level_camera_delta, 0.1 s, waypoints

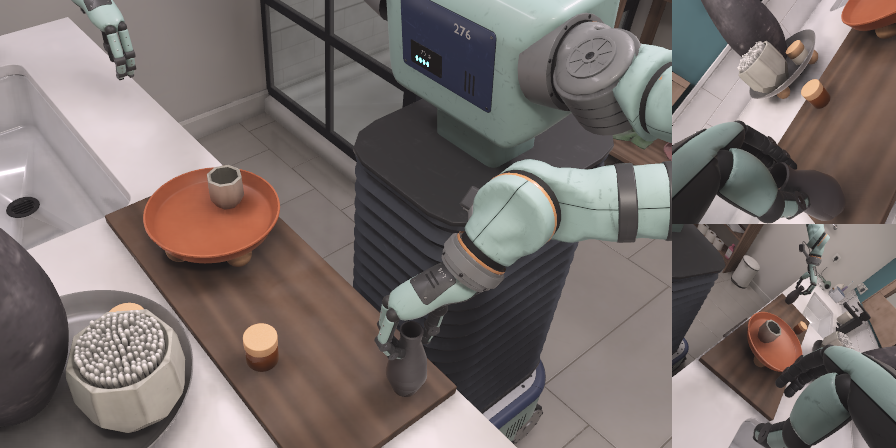R -318 500 893, 0 100 0, 55 0 -83, 40, tips 13 13 104, 18 66 105, 3 66 105. L 83 593 456, 0 100 0, 94 0 35, 21, tips 12 -20 104, 18 -54 106, 3 -53 105. Base. Camera 696, 0 68 74, 100 0 0

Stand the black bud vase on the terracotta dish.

R500500500501500501501t500499500i500500500m500500500 L500480500500502500482t502477493i499514495m500507497 B501499500
